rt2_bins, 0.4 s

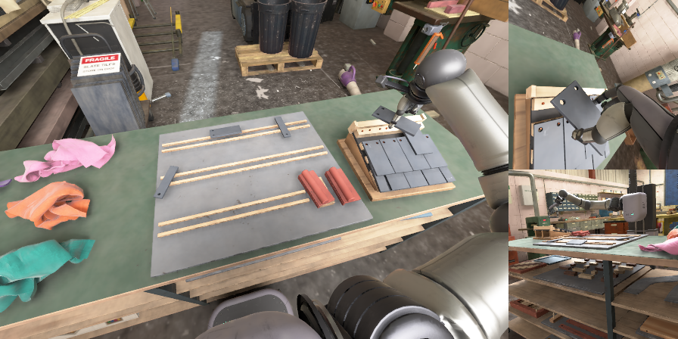R 461 -527 1002, 1 0 -100, 54 -84 1, 36, tips 13 5 104, 12 70 105, 5 38 53, -8 36 47. Base. Head -14 53. Camera 123 -21 1357, 59 -15 -80, -25 -97 0

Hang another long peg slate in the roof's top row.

0 118 98 110 128 128 37 189 128 128 128 128 128 128 128 128 128 128 128 128 128 128 128 128 128
